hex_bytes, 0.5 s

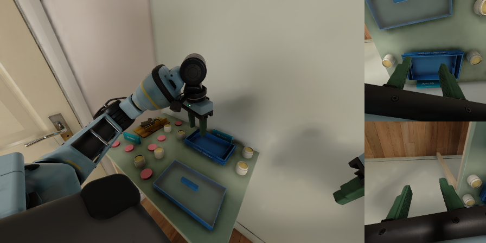R 349 260 113, 6 99 13, -89 0 46, 50. L 57 261 370, 13 99 7, -53 0 85, 50. Base. Head 41 32. Camera 802, 0 53 85, 100 0 0

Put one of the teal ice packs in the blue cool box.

8008008008008008008C38008008008008008008B581F81E75F800800
